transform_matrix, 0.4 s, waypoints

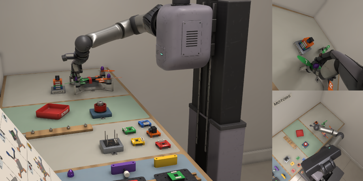R 360 -428 71, 0 1 -100, 11 -99 -1, 7, tips 7 32 102, 21 49 105, 4 53 105, -8 34 51. Base. Camera 571 1147 523, -28 -91 -31, -95 30 -1
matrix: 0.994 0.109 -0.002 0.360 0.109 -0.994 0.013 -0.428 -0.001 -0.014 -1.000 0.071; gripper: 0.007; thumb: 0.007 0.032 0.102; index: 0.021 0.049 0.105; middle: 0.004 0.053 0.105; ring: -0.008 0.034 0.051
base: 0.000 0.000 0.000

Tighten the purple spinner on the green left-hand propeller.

matrix: 0.996 -0.087 0.002 0.360 -0.087 -0.996 -0.005 -0.430 0.002 0.005 -1.000 0.073; gripper: 0.000; thumb: 0.018 0.052 0.093; index: 0.018 0.037 0.099; middle: 0.004 0.035 0.097; ring: -0.008 0.034 0.049
